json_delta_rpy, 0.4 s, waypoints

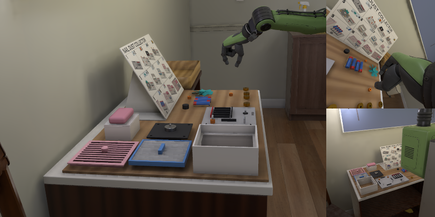R 441 -465 952, -2 -33 -94, 82 -54 17, 14, tips 15 26 125, 15 67 126, 7 43 74, -10 40 66. Base. Camera 695 1006 1238, 2 -95 -30, -100 0 -6

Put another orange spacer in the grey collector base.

{"arm": {"position": {"x": 0.5, "y": 0.6, "z": 0.8}, "rotation": {"roll": 0.0, "pitch": 0.1, "yaw": 0.0}, "thumb": {"thumb_x": -0.1, "thumb_y": 0.1, "thumb_z": 0.0}, "index": {"index_x": -0.1, "index_y": -0.3, "index_z": 0.0}, "middle": {"middle_x": -0.1, "middle_y": -0.2, "middle_z": -0.5}, "ring": {"ring_x": 0.0, "ring_y": 0.0, "ring_z": 0.1}}, "base": {"forward": 0.0, "left": 0.0, "turn_left": -3.7}}
